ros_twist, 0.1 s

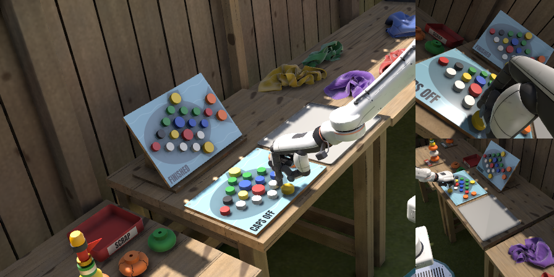R 431 450 877, 23 17 -96, 91 32 27, 0, tips 30 62 114, 24 69 177, 9 62 105, -14 57 94, -31 55 85. Base. Camera -575 1289 1764, 75 -46 -47, -58 -80 -16

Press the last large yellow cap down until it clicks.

twist: {linear: {x: -0.013, y: -0.040, z: -0.053}, angular: {x: 0.00, y: 0.00, z: 0.00}}
gripper: {position: 0.000}
thumb: {thumb_x: 0.000, thumb_y: 0.000, thumb_z: 0.000}
index: {index_x: 0.000, index_y: 0.000, index_z: 0.000}
middle: {middle_x: 0.000, middle_y: 0.000, middle_z: 0.000}
ring: {ring_x: 0.000, ring_y: 0.000, ring_z: 0.000}
little: {little_x: 0.000, little_y: 0.000, little_z: 0.000}
cmd_vel: {linear: {x: 0.000, y: 0.000}, angular: {z: 0.00}}
